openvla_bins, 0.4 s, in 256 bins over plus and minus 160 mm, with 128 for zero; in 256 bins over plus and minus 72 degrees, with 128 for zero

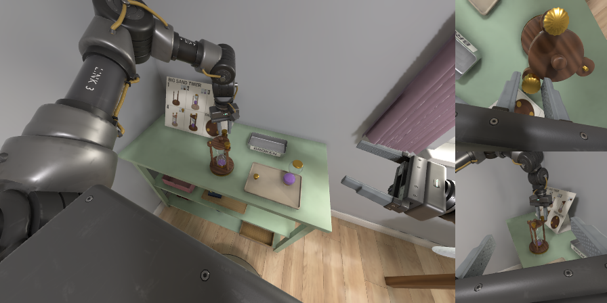R 285 24 333, -76 -44 48, 64 -63 44, 110. L -13 -90 673, 0 66 75, -97 19 -17, 32. Camera 1451, 0 -66 -75

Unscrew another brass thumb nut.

128 128 128 128 128 128 255 127 128 128 128 128 128 0
